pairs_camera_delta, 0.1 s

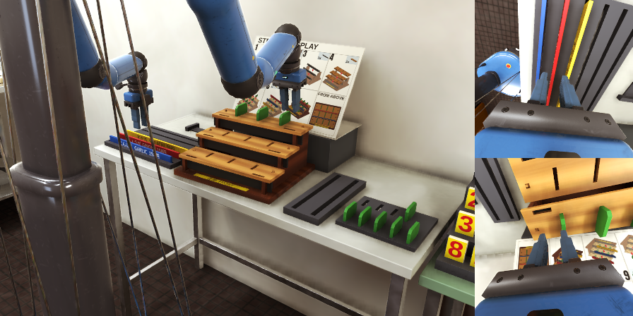R 168 -162 1454, 10 85 51, -83 -21 52, 28. L -349 -123 1666, 0 92 39, 63 -30 71, 27. Base. Camera 636, 0 -92 -39

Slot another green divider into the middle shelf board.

R: position x=+34 y=+16 z=-36 rotation rx=-0.1 ry=+0.6 rz=+0.3 | L: position x=+0 y=+0 z=+0 | base forward=+0 left=+0 turn_left=+0.0
